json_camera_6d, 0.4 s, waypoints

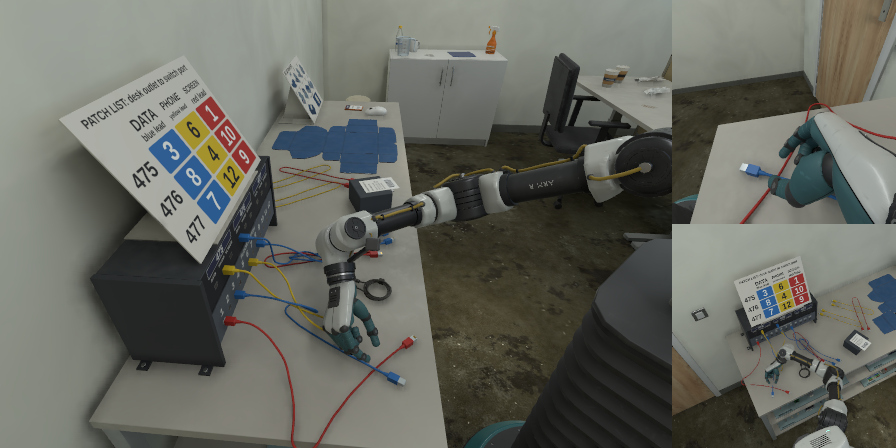R 66 243 733, 56 81 17, -51 51 -70, 14, tips 15 27 124, 15 67 125, 7 44 74, -10 40 66, -22 39 60. Base. Camera 683, 0 -81 -58
{"arm": {"position": [0.066, 0.243, 0.733], "rotation": [0.650, -0.305, -0.696, -0.509, 0.505, -0.697], "gripper": 0.014, "thumb": [0.015, 0.027, 0.124], "index": [0.015, 0.067, 0.125], "middle": [0.007, 0.044, 0.074], "ring": [-0.010, 0.040, 0.066], "little": [-0.022, 0.039, 0.060]}, "base": [0.000, 0.000, 0.000]}

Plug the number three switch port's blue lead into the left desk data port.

{"arm": {"position": [0.065, 0.254, 0.739], "rotation": [0.652, -0.304, -0.695, -0.508, 0.506, -0.697], "gripper": 0.013, "thumb": [0.015, 0.027, 0.124], "index": [0.015, 0.066, 0.125], "middle": [0.007, 0.044, 0.074], "ring": [-0.010, 0.040, 0.065], "little": [-0.021, 0.039, 0.060]}, "base": [0.000, 0.000, 0.000]}
